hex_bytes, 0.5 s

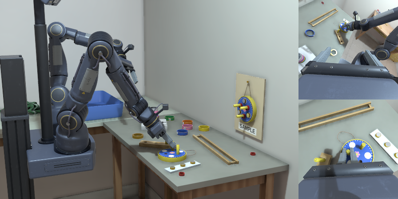R 94 531 1566, 65 76 3, 5 0 -100, 11. L -113 290 1879, 30 60 -74, -69 -40 -60, 110. Base. Camera 579, 0 21 98, 100 1 0

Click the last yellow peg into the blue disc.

8517FC7A28067F4805BA0800800800800800800000800800800
